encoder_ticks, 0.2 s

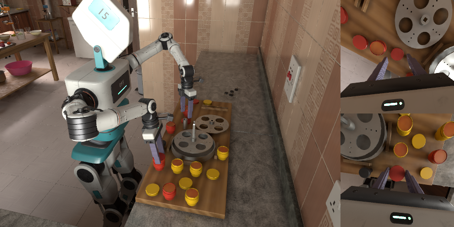R joints 118 51 -117 129 -88 73 -106, 389 -194 97, 17 1 -99, 2 -100 0, 57. L joints 121 44 -126 110 -72 71 -83, 430 218 90, -1 0 -100, 66 -75 0, 69. Torso joints 384. Base. Camera 652 -1007 832, -22 83 -51, 97 24 -1
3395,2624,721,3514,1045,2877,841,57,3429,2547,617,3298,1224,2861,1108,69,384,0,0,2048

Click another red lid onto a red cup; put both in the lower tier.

3381,2626,711,3518,1022,2863,848,47,3363,2555,634,3299,1170,2842,1125,69,385,0,0,2048
